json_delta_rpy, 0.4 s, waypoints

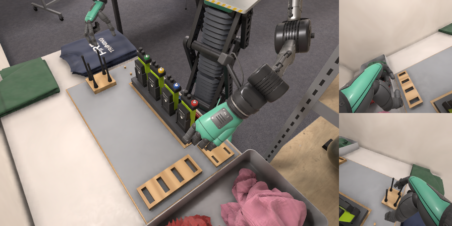R 405 -300 227, 3 43 -90, 98 -20 -6, 77, tips 15 2 125, 23 93 127, 6 96 125, -10 40 66, -21 39 60. L 584 294 272, -7 -26 -96, -96 27 0, 18, tips 17 -24 107, 17 -70 108, 6 -43 74, -10 -40 66, -22 -39 60. Base. Camera 888 441 786, -48 -39 -79, -63 78 0

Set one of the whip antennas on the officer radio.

{"right": {"position": {"x": 29.8, "y": -53.0, "z": -70.0}, "rotation": {"roll": -1.4, "pitch": -3.8, "yaw": 15.2}, "grip": 0.47, "thumb": {"thumb_x": 0.0, "thumb_y": 16.8, "thumb_z": -0.4}, "index": {"index_x": 0.1, "index_y": -14.0, "index_z": -1.7}, "middle": {"middle_x": 0.0, "middle_y": -19.4, "middle_z": 0.0}, "ring": {"ring_x": 0.0, "ring_y": -0.1, "ring_z": -0.5}, "little": {"little_x": 0.3, "little_y": 0.1, "little_z": 0.0}}, "left": {"position": {"x": 0.1, "y": 0.1, "z": -0.3}, "rotation": {"roll": 0.3, "pitch": -0.6, "yaw": -0.6}, "grip": 0.20, "thumb": {"thumb_x": -0.4, "thumb_y": 0.8, "thumb_z": 0.0}, "index": {"index_x": -0.2, "index_y": -0.1, "index_z": -0.2}, "middle": {"middle_x": 0.0, "middle_y": 0.0, "middle_z": 0.1}, "ring": {"ring_x": 0.0, "ring_y": -0.1, "ring_z": -0.4}, "little": {"little_x": -0.2, "little_y": -1.0, "little_z": -1.5}}, "base": {"forward": -0.1, "left": 0.0, "turn_left": 0.0}}
